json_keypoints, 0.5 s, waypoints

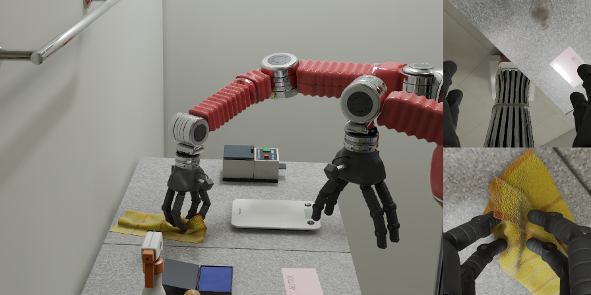R 503 -558 891, 4 1 -100, 100 -1 4, 27, tips 18 -23 146, 18 19 146, -18 18 146, -18 -20 146. L 549 -26 1089, 0 0 -100, 0 -100 0, 126, tips 18 74 147, 18 -74 147, -18 -74 147, -18 74 147. Camera 1556 706 1656, -64 -69 -33, -74 67 2
{"right": {"points": [498.0, -558.9, 1010.5, 480.0, -557.8, 889.6, 526.7, -558.4, 891.6], "thumb": [18.4, -23.4, 146.4], "index": [18.4, 19.3, 146.5], "middle": [-18.4, 18.4, 146.0], "ring": [-18.4, -20.0, 146.3]}, "left": {"points": [549.4, -26.1, 1209.0, 549.2, -99.1, 1089.0, 549.0, 47.0, 1089.1], "thumb": [18.4, 74.0, 146.6], "index": [18.4, -74.1, 146.5], "middle": [-18.4, -74.1, 146.5], "ring": [-18.4, 74.1, 146.5]}}

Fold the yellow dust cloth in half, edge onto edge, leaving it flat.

{"right": {"points": [497.9, -558.4, 1031.6, 480.4, -557.3, 910.7, 526.2, -558.0, 912.8], "thumb": [18.4, -22.9, 145.8], "index": [18.4, 18.7, 145.7], "middle": [-18.4, 18.7, 146.1], "ring": [-18.4, -20.2, 146.3]}, "left": {"points": [549.1, -26.1, 1209.2, 549.0, -99.1, 1089.1, 548.8, 47.0, 1089.2]}}
